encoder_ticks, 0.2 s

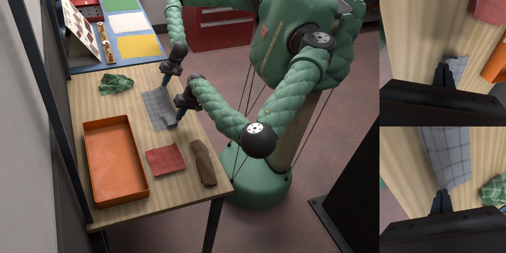R joints 66 52 -88 131 -134 83 -9, 613 -164 902, 37 1 -93, 93 0 37, 3. L joints 84 43 -108 130 50 -77 5, 612 99 902, 37 0 -93, 93 0 37, 2. Torso joints 731. Base. Camera 966 1176 2011, -25 -65 -72, -95 31 5
2802,2644,1052,3543,529,2993,1947,3,3009,2533,821,3523,2618,1173,2103,2,731,0,0,2048

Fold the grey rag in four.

2785,2647,1041,3562,478,2993,1968,0,2993,2534,811,3541,2565,1164,2131,0,731,0,0,2048
